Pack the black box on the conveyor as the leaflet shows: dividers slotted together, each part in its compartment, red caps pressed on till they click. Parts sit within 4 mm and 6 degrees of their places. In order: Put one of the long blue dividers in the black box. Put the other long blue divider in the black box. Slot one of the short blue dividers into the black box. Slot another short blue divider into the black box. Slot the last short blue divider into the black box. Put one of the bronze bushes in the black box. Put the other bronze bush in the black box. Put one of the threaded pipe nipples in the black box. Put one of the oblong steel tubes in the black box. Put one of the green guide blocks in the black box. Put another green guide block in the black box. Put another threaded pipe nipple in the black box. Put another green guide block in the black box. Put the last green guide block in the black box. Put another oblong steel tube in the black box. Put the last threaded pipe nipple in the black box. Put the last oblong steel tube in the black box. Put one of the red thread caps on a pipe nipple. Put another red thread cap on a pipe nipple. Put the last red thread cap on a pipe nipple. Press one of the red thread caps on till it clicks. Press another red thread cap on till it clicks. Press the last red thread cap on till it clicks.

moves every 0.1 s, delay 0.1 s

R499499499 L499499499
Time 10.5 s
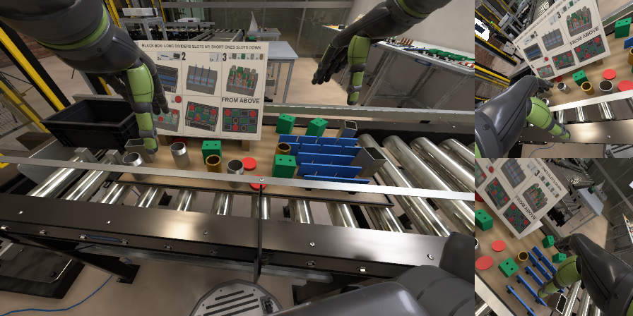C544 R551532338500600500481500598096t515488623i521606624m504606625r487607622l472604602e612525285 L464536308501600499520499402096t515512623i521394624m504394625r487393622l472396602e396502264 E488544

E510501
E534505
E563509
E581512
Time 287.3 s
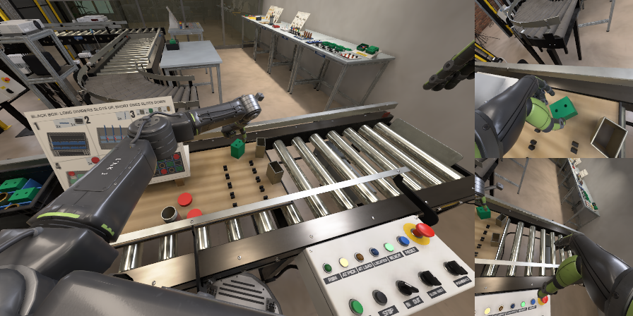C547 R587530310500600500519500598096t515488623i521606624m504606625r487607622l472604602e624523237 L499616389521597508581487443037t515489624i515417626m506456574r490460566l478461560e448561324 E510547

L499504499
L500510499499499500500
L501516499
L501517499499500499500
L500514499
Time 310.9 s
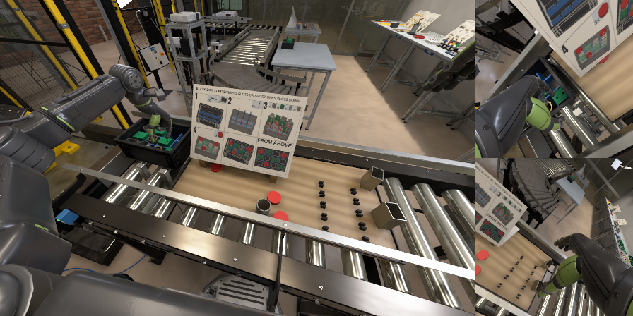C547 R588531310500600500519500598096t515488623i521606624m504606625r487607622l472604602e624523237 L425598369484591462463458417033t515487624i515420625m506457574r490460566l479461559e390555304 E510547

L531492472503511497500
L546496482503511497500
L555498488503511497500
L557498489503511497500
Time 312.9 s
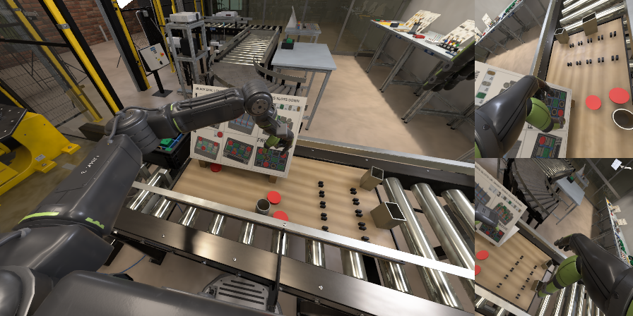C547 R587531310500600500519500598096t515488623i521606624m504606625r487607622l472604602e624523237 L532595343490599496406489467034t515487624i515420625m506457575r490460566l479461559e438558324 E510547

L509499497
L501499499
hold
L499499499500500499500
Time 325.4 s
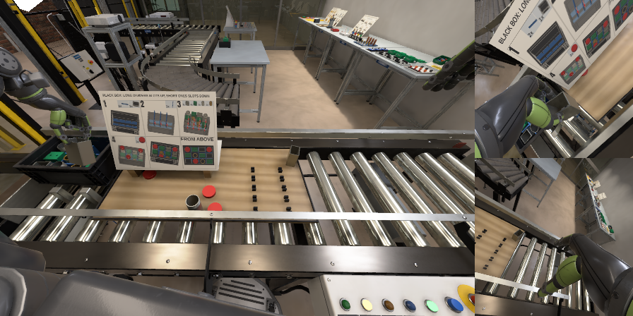C547 R588530310501600500519500598096t515488623i521606624m504606625r487607622l472604602e625523237 L366583351492589456475455414020t516477624i515428625m506455563r489457556l478458551e373551281 E510547

L461497507502492502500
L476501513509493501500
L489505518514494501500
L497507520517495500500t501477493i503524493
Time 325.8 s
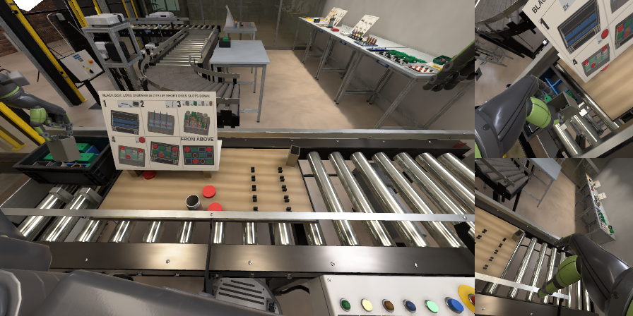C547 R588530310501600500519500598096t515488623i521606624m504606625r487607622l472604602e625523237 L351584355497592462486462409020t516477624i515428625m506455563r489457556l478458551e377549287 E510547

L501507522519495499500
L501508521519495499500
L502508520518496499500
L502505515514497499500
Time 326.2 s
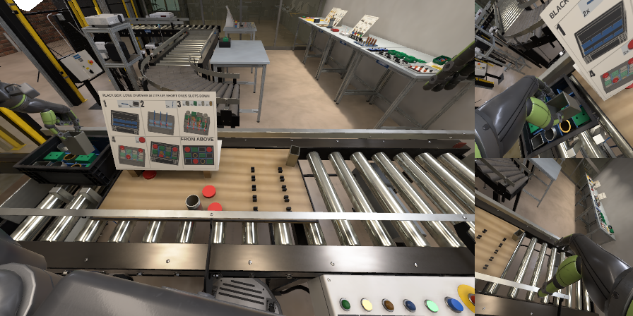C547 R588530310501600500519500598096t515488623i521606624m504606625r487607622l472604602e625523237 L351588365500599483492483402020t516477624i516428625m506455563r489457556l478458551e374553282 E510547

L503502509510498499500
L503499504
hold
hold
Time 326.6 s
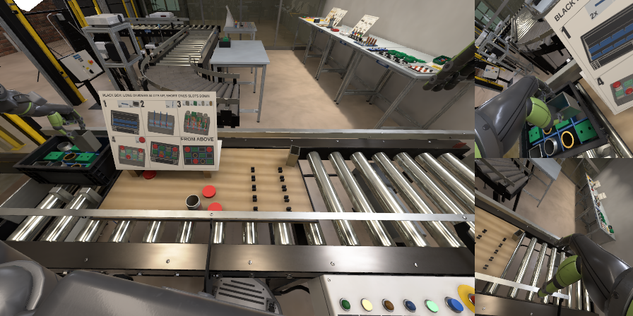C547 R588530310501600500519500598096t515488623i521606624m504606625r487607622l472604602e625523237 L351590370501600498495498400020t516477624i516428625m506455563r489457556l478458551e372554278 E510547

hold
hold
hold
L502497499
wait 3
L500500498501500500500
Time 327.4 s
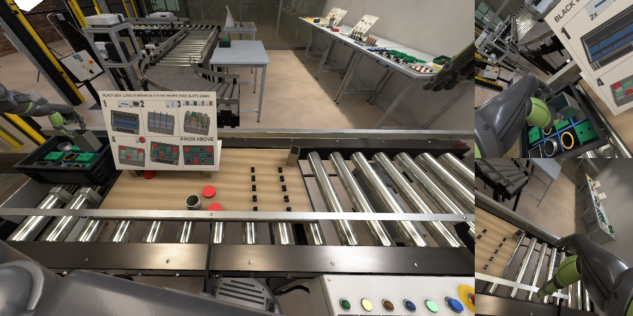C547 R588530310501600500519500598096t515488623i521606624m504606625r487607622l472604602e625523237 L352590370501600498495498400020t516477624i516428625m506455563r489457556l478458551e372554278 E510547

L499505498502501499500
L499515497502501499500
L500523497502501499500
L502526498
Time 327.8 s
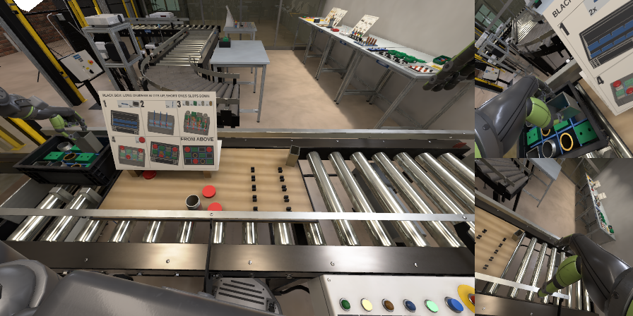C547 R588530310501600500519500598096t515488623i521606624m504606625r487607622l472604602e625523237 L351594370502600500494500400020t516477624i516428625m506455563r489457556l478458551e371555276 E510547

L503525499
L502517499
L502508498
L501502498
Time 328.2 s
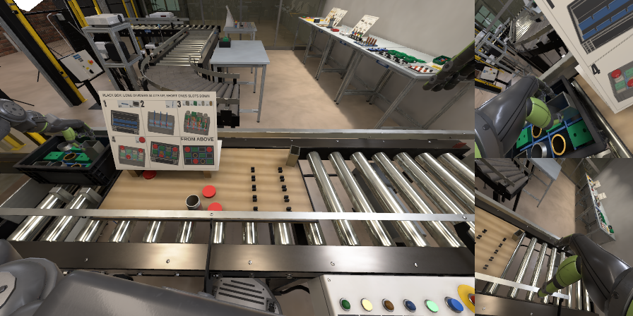C547 R588530310501600500519500598096t515488623i521606624m504606625r487607622l472604602e625523237 L352605370503600501494501400020t516477624i516428625m506455563r489457556l478458551e371557275 E510547

hold
hold
hold
L502498499500501500500
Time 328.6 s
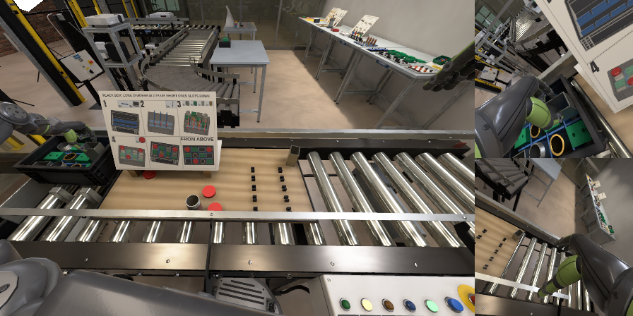C547 R588530310501600500519500598096t515488623i521606624m504606625r487607622l472604602e625523237 L351606370503600501494501400020t516477624i516428625m506455563r489457556l478458551e371557275 E510547

L502500499
L501507498
L500514498
L500521498
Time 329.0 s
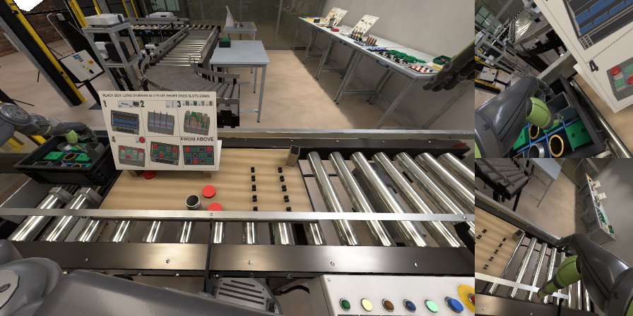C547 R588530310501600500519500598096t515488623i521606624m504606625r487607622l472604602e625523237 L352608370503600501493501400020t516477624i516428625m506455563r489457556l478458551e371558275 E510547

L501524499
L501521499
L501515499500500500500
L501507498
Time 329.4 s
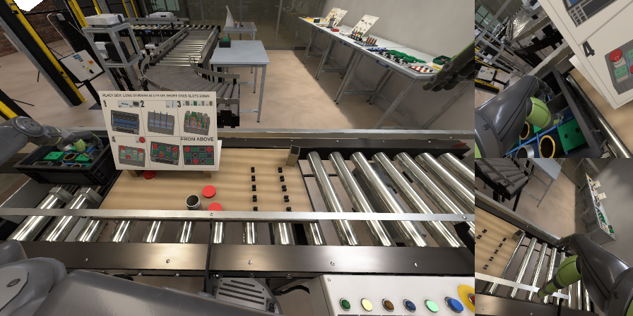C547 R588530310501600500519500598096t515488623i521606624m504606625r487607622l472604602e625523237 L352619370503600500493501400020t516477624i516428625m506455563r489457556l478458551e372560276 E510547

L501502498t501483496i502518496
Lt500494499i500506499
L501498499t500501500i500499500
Lt500503500i500497500
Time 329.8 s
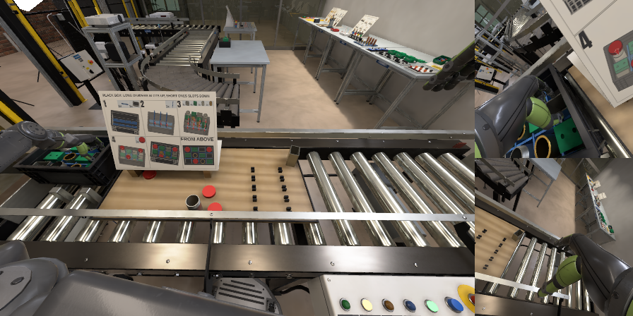C547 R588530310501600500519500598096t515488623i521606624m504606625r487607622l472604602e625523237 L351621370503600501493501400021t516477624i516427625m506455563r489457556l478458551e372561277 E510547

Lt500504500i500496500
hold
Li500499500
Lt500503500m500501505r500501502l500501501
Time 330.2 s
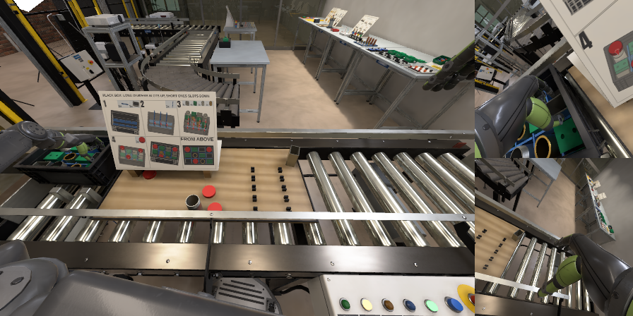C547 R588530310501600500519500598096t515488623i521606624m504606625r487607622l472604602e625523237 L351621370503600501493501400027t516481624i515423625m506455563r489457556l478458551e372561277 E510547

Lm500502507r500502506l501503503
Lm500501508r500501504l501502505
Li500499500m500500506r500501503l501501503
Lm500500505r501502503l500500502
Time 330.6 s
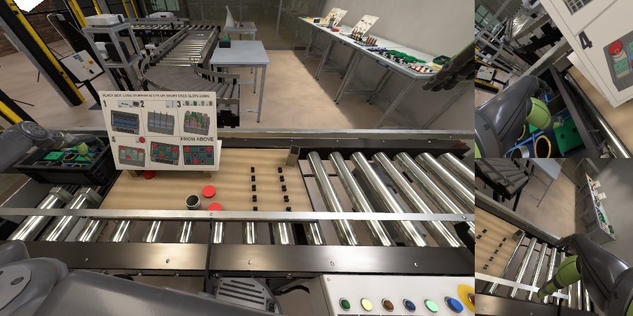C547 R588530310501600500519500598096t515488623i521606624m504606625r487607622l472604602e625523237 L351621370503600501493501400029t515484624i515424625m506456570r490459561l479461555e372561277 E510547

Lm500500503r501502503l500500502
L501497499r500501503
L501491499
L501482498t500506500i500494500r500499501l501500502
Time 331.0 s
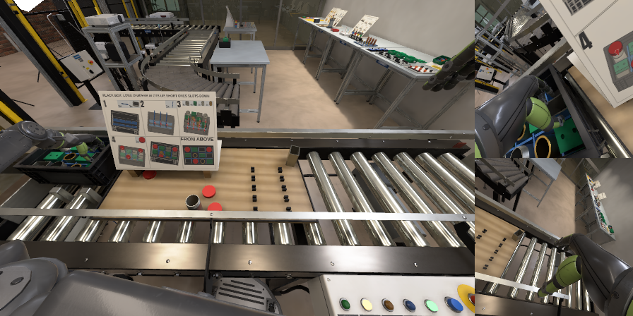C547 R588530310501600500519500598096t515488623i521606624m504606625r487607622l472604602e625523237 L351621370503600500493501400029t516484624i515423625m506456574r490461564l478461557e372561277 E510547

L503470494500502499500t500507500i500493500r500499501
L506463489500504499500r500499501
L513467478500506498500r500500501l500500501
L520475467499510496500
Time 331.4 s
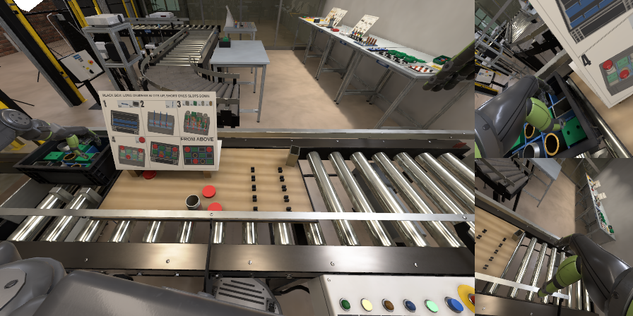C547 R588530310501600500519500598096t515488623i521606624m504606625r487607622l472604602e625523237 L353609367504600501489501401039t515490624i515416625m506456574r490460565l479461559e370558273 E510547

L525482459499513495500
L528486455499514494500e492484461
L529489454498514494500e495487462
L530489456498515494500
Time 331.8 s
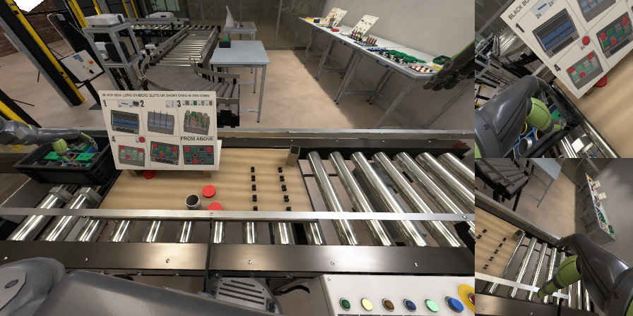C547 R588530310500600500519500598096t515488623i521606624m504606625r487607622l472604602e625523237 L362602352509600498473501404040t515491624i515416625m506456574r490460566l479461559e366550258 E510547

L535492462498515495500
L541498470498515495500
L547502479497515495500
L551506485497515495500
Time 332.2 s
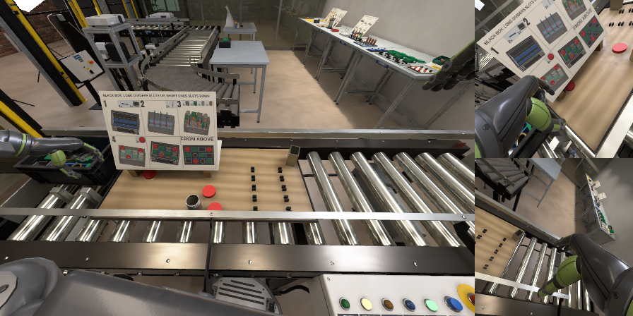C547 R588530310501600500519500598096t515488623i521606624m504606625r487607622l472604602e625523238 L377599336515599493453501412040t515491624i515416625m506456574r490460566l479461559e365546246 E510547

L554509489497515495500
L554509490497515495500
L554508489497514495500
L554508489497514496500
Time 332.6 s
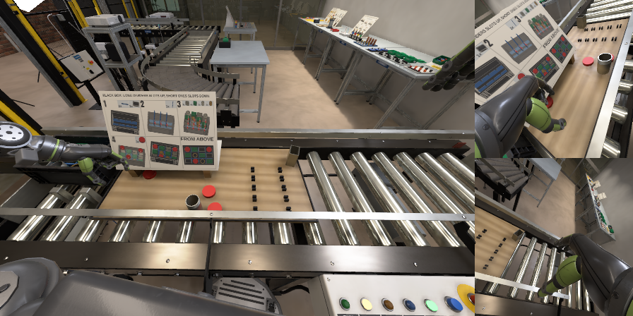C547 R588530310501600500519500598096t515488623i521606624m504606625r487607622l472604602e624523237 L401603329519597484433501426040t515491624i515416625m506456574r490460566l479461559e365546247 E510547

L554508489496515496500
L554508490496515496500
L554509490496514497500
L554509489496514498500
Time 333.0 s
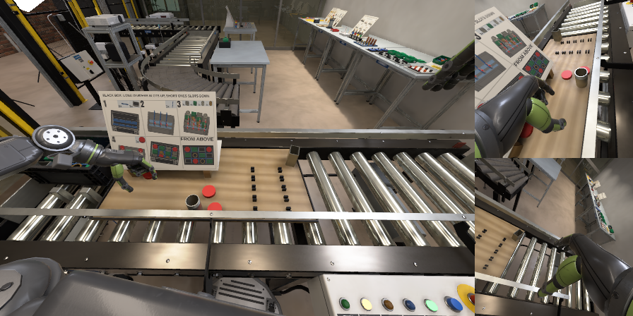C547 R588530310501600500519500598096t515488623i521606624m504606625r487607622l472604602e624523237 L424607324519595474419501442040t515491624i515416625m506456574r490460566l479461559e365549256 E510547

L553508489496514497500
L554508489497514497500
L551508490497514498500
L546508491497512498500e514515536
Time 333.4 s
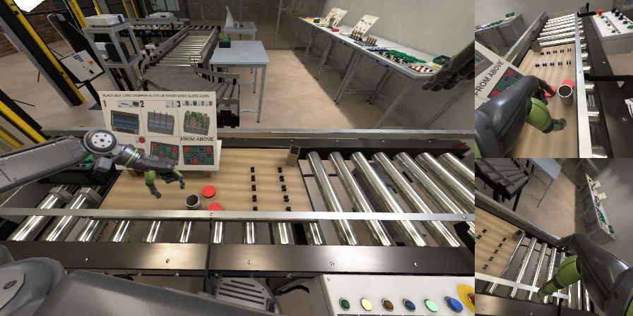C547 R588530310501600500519500598096t515488623i521606624m504606625r487607622l472604602e624523237 L447611319516592465408501460040t515491624i515416625m506456574r490460566l479461559e368556270 E510547

L534507492497509498500
L520505495499506499500
L508503497
L502500498500500499500
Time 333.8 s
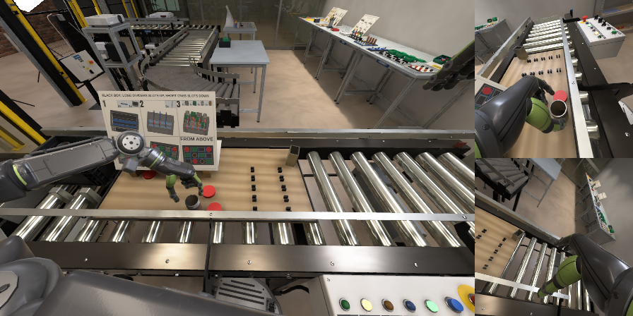C547 R588530310500600500519500598096t515488623i521606624m504606625r487607622l472604602e624523237 L458614316513591460404501471040t515491624i515416625m506456574r490460566l479461559e373561281 E510547

L500499498
hold
hold
hold
L499499500
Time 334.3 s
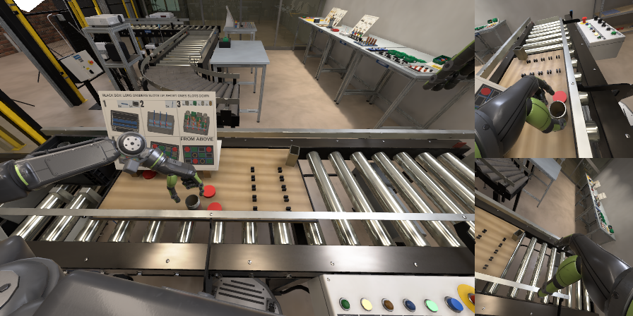C547 R588530310500600500519500598096t515488623i521606624m504606625r487607622l472604602e624523237 L459614316514591460404502471040t515491624i515416625m506456574r490460566l479461559e374562282 E510547

L498500500
hold
hold
hold
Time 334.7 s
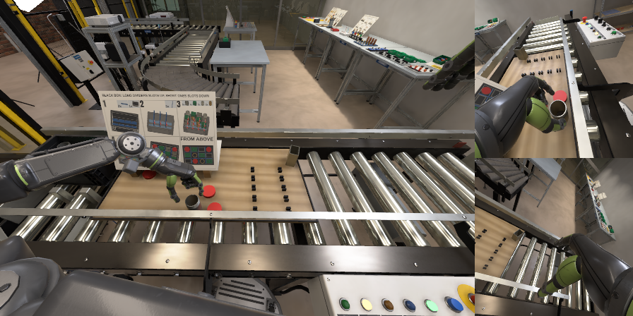C547 R588530310500600500519500598096t515488623i521606624m504606625r487607622l472604602e624523237 L459615316514591460404502471040t515491624i515416625m506456574r490460566l479461559e374562282 E510547

L501503500499500501500
L501508501
L501514502499500501500
L500516502
L500512500
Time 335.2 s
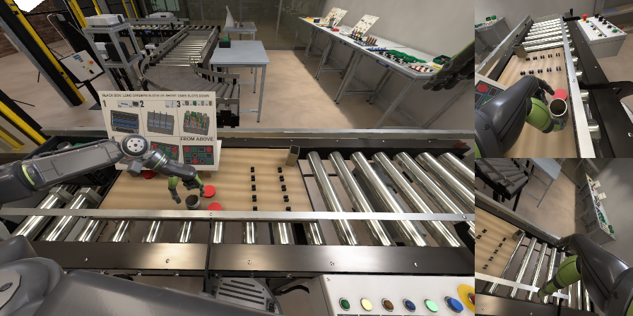C547 R588530310500600500519500598096t515488623i521606624m504606625r487607622l472604602e624523237 L459618317513590459404500471040t515491624i515416625m506456574r490460566l479461559e375563283 E510547

L500506499
hold
L500500499
Lt500494500i500505500
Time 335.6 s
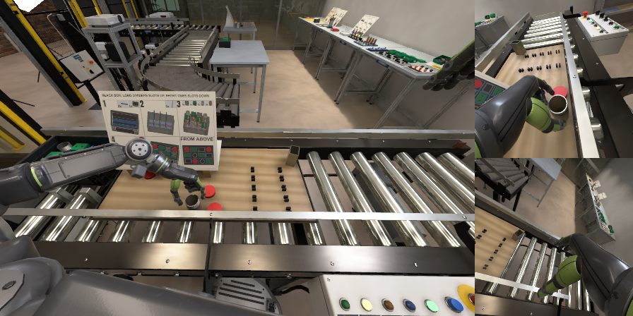C547 R588530310500600500519500598096t515488623i521606624m504606625r487607622l472604602e624523237 L459622317513590459404500471040t515491624i515416625m506456574r490460566l479461559e375564284 E510547

hold
Li500505500
Lt500496500i500505500
Lt500497500i500505500
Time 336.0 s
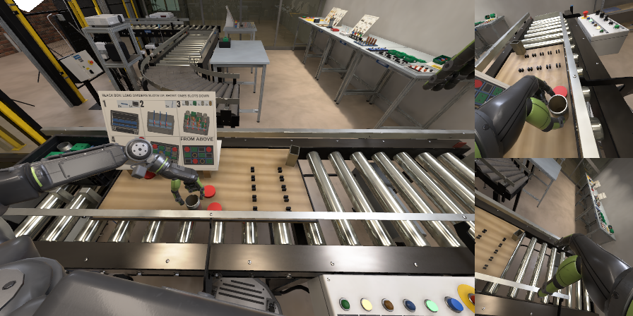C547 R588530310500600500519500598096t515488623i521606624m504606625r487607622l472604602e624523237 L459622318513590459404500471032t515485624i515421625m506456574r490460566l479461559e375564284 E510547

Lt500497500i500505500
Lt500496500i500499500
Lt500501500i500499500
Lt500495499i500507499r500500499
Lt500487498i501515498m500500497r500500497l500500497
Lt501481496i502520496l501500497
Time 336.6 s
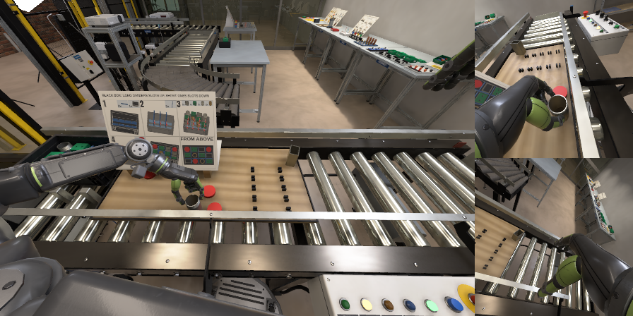C547 R588530310500600500519500598096t515488623i521606624m504606625r487607622l472604602e624523237 L459622317513590459404500471028t515483624i515423625m506456574r490460566l479461559e375564284 E510547

Lt501482497m500500497r500500497
Lt501481496i502519496m500500497r500500497l501499497
Lm500500497
Lm500500497r500500497
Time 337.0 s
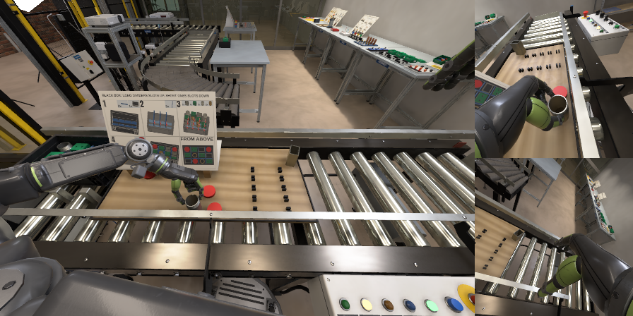C547 R588530310500600500519500598096t515488623i521606624m504606625r487607622l472604602e624523237 L459622317513590459404500471025t515481624i515425625m506456570r490460562l479460555e375564284 E510547

Lm500500497r500500497l500500498
L500497499
L500493499m500500497r500499497l500500498
L500482499
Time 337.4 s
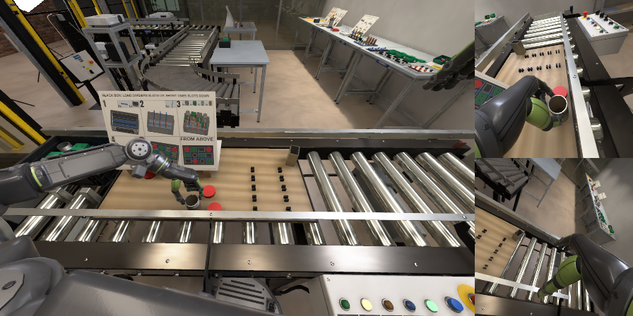C547 R588530310500600500519500598096t515488623i521606624m504606625r487607622l472604602e624523237 L459622317513590459404500471025t515481624i514425625m507456566r491460559l479460553e375564284 E510547

L500470500
L500457501t502482496m500499498r499499499l500499499
L499449502499499501500
L496452509497497504500
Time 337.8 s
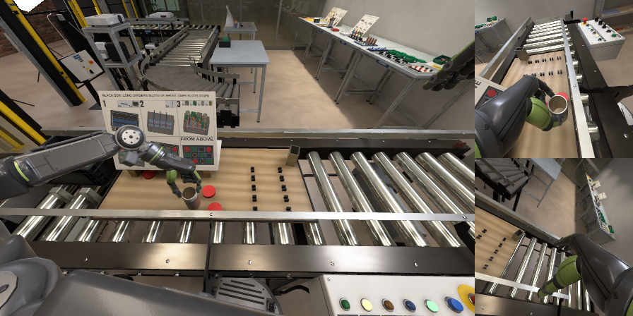C547 R588530310500600500519500598096t515488623i521606624m504606625r487607622l472604602e624523237 L459608318512590459404500471026t514481624i514425625m507456564r490459557l479459552e374561283 E510547

L493459517495496508500r500498499l500499499
L489468526493494512500
L486474532492493514500e517490528
L484477534491493515500
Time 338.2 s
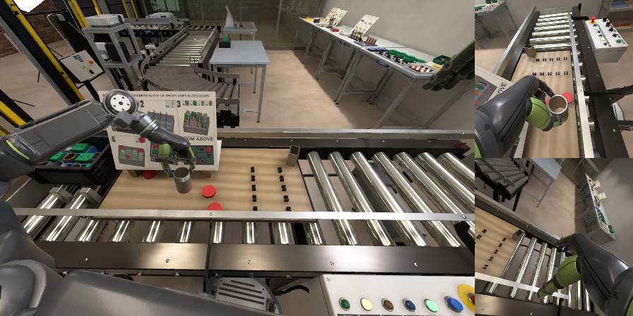C547 R588530310500600500519500598096t515488623i521606624m504606625r487607622l472604602e624523237 L455592326504588453408485465026t514481624i514425625m507455563r490457556l478458551e377558289 E510547

L483478533491492516500
L478481528492490514500
L471484523494488511500
L460490514496486507500
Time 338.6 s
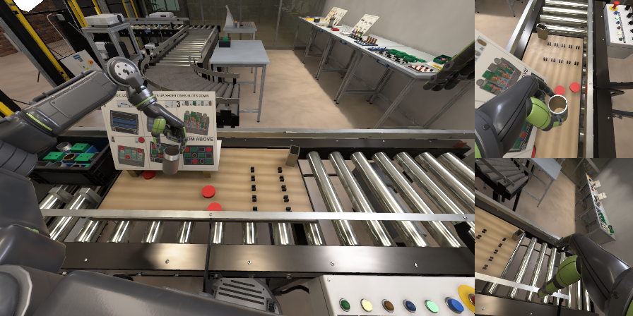C547 R588530310500600500519500598096t515488623i521606624m504606625r487607622l472604602e624523237 L446584339494581442418462456026t514481624i514425625m507455563r490457556l478458551e385553299 E510547

L452495506498483504500
L447497501500481501500
L445498500500481500500
L445499499500481501500
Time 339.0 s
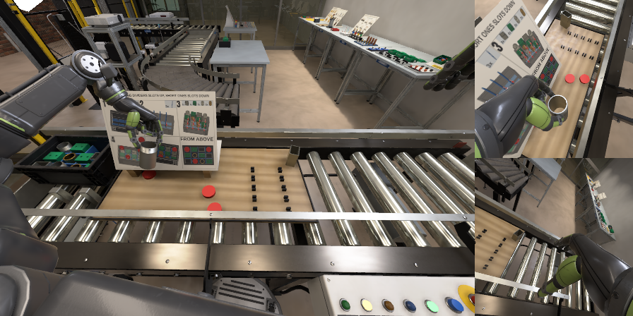C547 R588530310500600500519500598096t515488623i521606624m504606625r487607622l472604602e624523237 L426582343506579439434458438026t514481624i514425625m507455563r490457556l478458551e380552293 E510547

L447499499500481501500
L448498499500481501500
L447498499500481501500
L447499498500481501500
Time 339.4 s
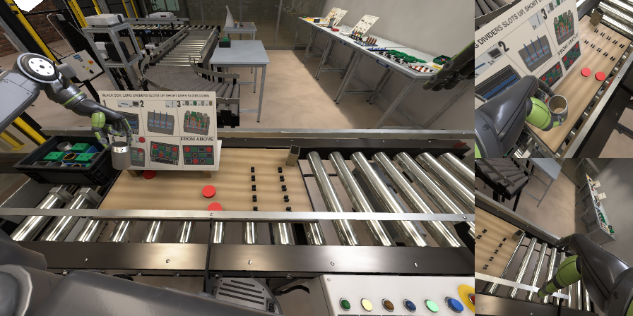C547 R588530310500600500519500598096t515488623i521606624m504606625r487607622l472604602e624523237 L407582343520579442452457424026t514481624i514425625m507455563r490457556l478458551e374552282 E510547

L446498498500481501500
L447498498500481501500
L448498498500480501500
L450499499500481501500
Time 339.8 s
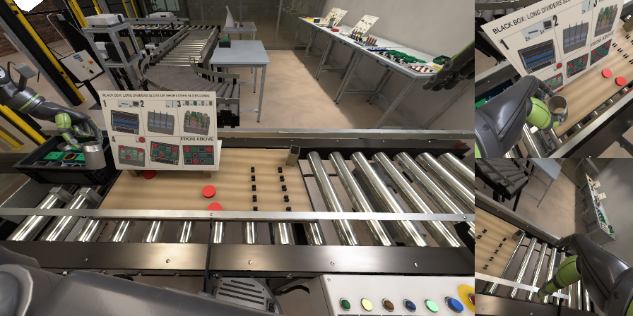C547 R588530310501600500519500598096t515488623i521606624m504606625r487607622l472604602e625523237 L381582344537579452479456412026t514481624i514425625m507455563r490457556l478458551e371552276 E510547

L454499502501481501500e501496501
L464500509504482502500e501496501
L475501516506482503500
L484503522508483503500
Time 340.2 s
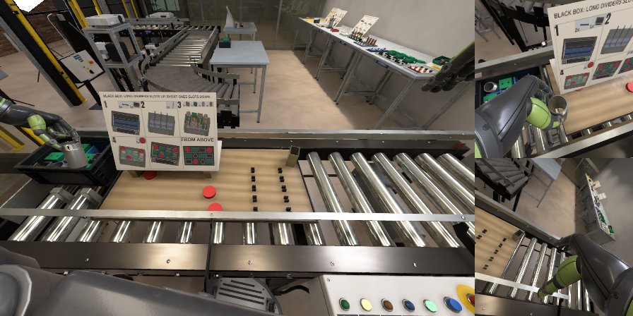C547 R588531310501600500519500598096t515488623i521606624m504606625r487607622l472604602e625524237 L364584348548581467505460409026t514481624i514425625m507455563r490457556l478458551e371552275 E510547

L490503525509484504500
L492503527510483504500
L492504528510483504500
L492504527510483505500
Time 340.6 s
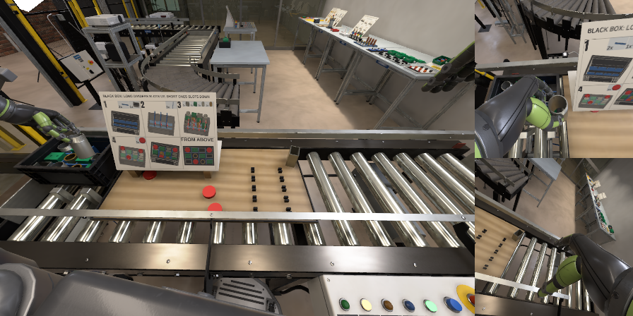C547 R588531310500600500519500598096t515488623i521606624m504606625r487607622l472604602e625524237 L359586358550585486526470408026t514481624i514425625m507455563r490457556l478458551e371552275 E510547

L494504528509483506500
L494503528508483507500
L494503528508484507500
L495504527508484507500
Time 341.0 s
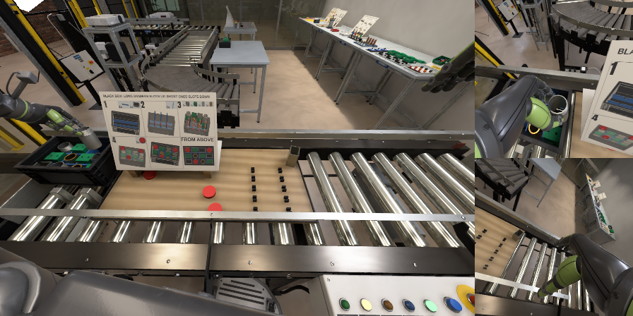C547 R588531310501600500519500598096t515488623i521606624m504606625r487607622l472604602e625524237 L354589373543590512553486417026t514481624i514425625m507455563r490457556l478458551e371553275 E510547

L495504525508485506500
L497501519506489505500
L499499512504493504500
L500498505
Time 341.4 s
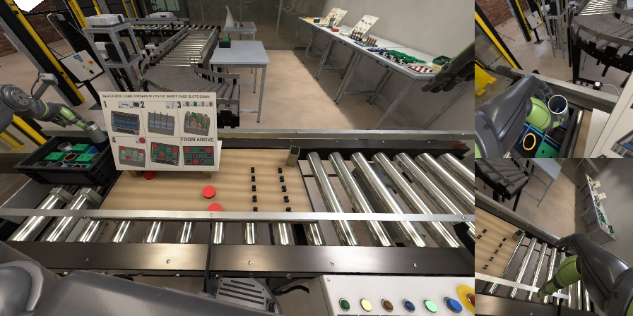C547 R588531310501600500519500598096t515488623i521606624m504606625r487607622l472604602e625524237 L352591383532591527569497428026t514481624i514425625m507455563r490457556l478458551e372555278 E510547

L501498500
hold
hold
hold
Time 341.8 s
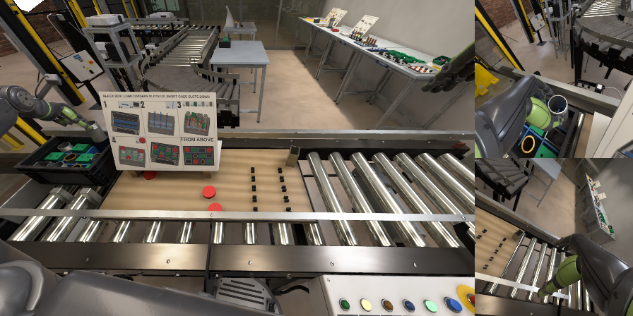C547 R588531310501600500519500598096t515488623i521606624m504606625r487607622l472604602e625524237 L351591384531591528570499429026t514481624i514425625m507455563r490457556l478458551e372555278 E510547

hold
L502498498500499500500
hold
L502497498
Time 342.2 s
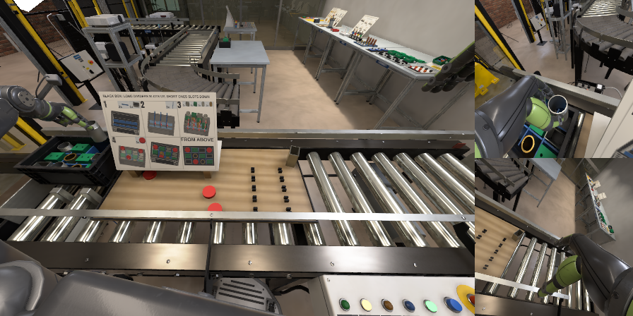C547 R588531310501600500519500598096t515488623i521606624m504606625r487607622l472604602e625524237 L352592384530591529571499429026t514481624i514425625m507455563r490457556l478458551e372555278 E510547

hold
hold
hold
L499501497502500499500
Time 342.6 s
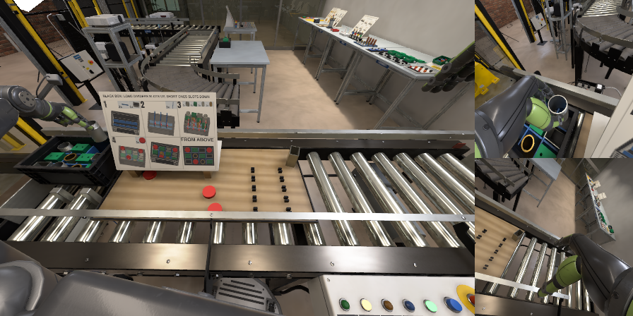C547 R588531310501600500519500598096t515488623i521606624m504606625r487607622l472604602e625524237 L352592384530591529571499429026t514481624i514425625m507455563r490457556l478458551e372555278 E510547

L498506497503500498500
L498515497503500498500
L499523498503500498500
L502527499
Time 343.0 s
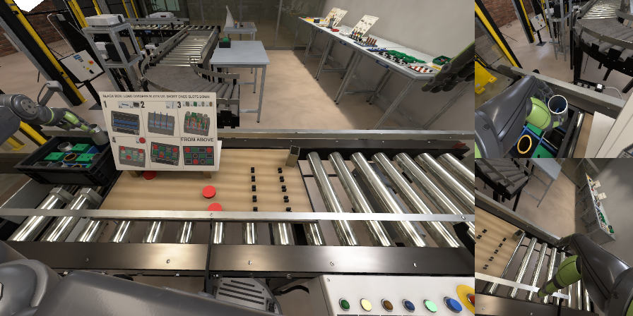C547 R588531310501600500519500598096t515488623i521606624m504606625r487607622l472604602e625524237 L351597384533589532571499429026t514481624i514425625m507455563r490457556l478458551e371556277 E510547

L503527501501500499500
L504519501
L502510500
hold
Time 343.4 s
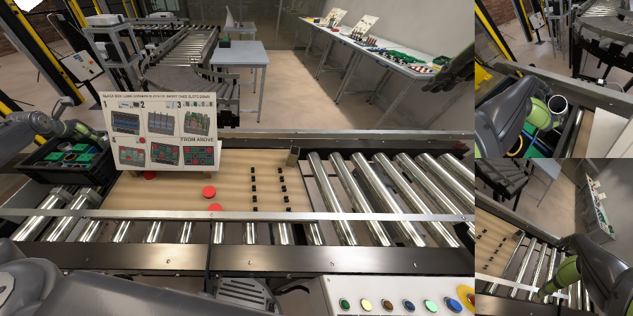C547 R588531310501600500519500598096t515488623i521606624m504606625r487607622l472604602e625524237 L352607384534588533571499429026t514481624i514425625m507455563r490457556l478458551e372558277 E510547

L501498498
hold
L501498498
hold
